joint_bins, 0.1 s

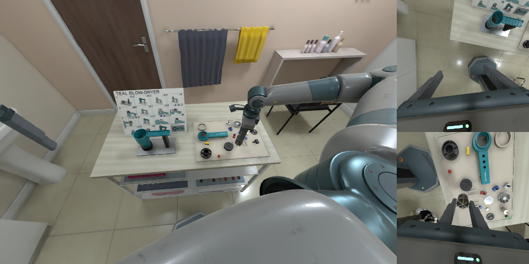R joints 92 76 -115 127 -105 72 2, 421 -418 997, 0 -1 -100, 78 -63 1, 39. L joints -26 131 33 123 121 -71 49, 464 328 1275, 0 0 -100, 0 -100 0, 128. Torso joints 863. Base. Head -24 52. Camera 123 -31 1581, 56 -25 -79, -40 -91 0

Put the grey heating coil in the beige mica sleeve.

131 115 129 125 134 129 132 59 128 128 128 128 128 128 128 255 128 128 128 128 128 128
